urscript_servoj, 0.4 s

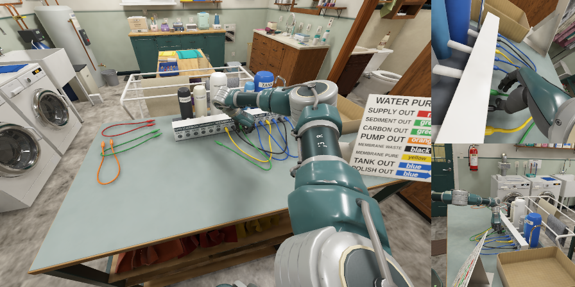R joints 102 57 -122 71 -106 95 -36, 537 -520 896, 13 -9 -99, -61 -79 0, 22, tips 15 28 124, 23 65 125, 6 65 125, -10 40 66, -21 39 60. Torso joints 654. Base. Head -36 43. Camera 121 -54 1381, 59 -43 -68, -59 -81 0
servoj([1.7801, 0.9929, -2.1276, 1.2394, -1.8535, 1.6630, -0.6230])
rq_move(198)
set_thumb([0.015, 0.028, 0.124])
set_index([0.023, 0.065, 0.125])
set_middle([0.006, 0.065, 0.125])
set_ring([-0.010, 0.040, 0.066])
set_little([-0.021, 0.039, 0.060])
set_torso([0.654])
set_base([0.000, 0.000, 0.0000])
set_head([-0.6270, 0.7492])

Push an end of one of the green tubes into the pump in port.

servoj([1.7805, 0.9943, -2.1277, 1.2416, -1.8539, 1.6632, -0.6225])
rq_move(234)
set_thumb([0.015, 0.035, 0.124])
set_index([0.023, 0.056, 0.125])
set_middle([0.006, 0.057, 0.125])
set_base([0.000, 0.000, -0.0001])
set_head([-0.6260, 0.7492])
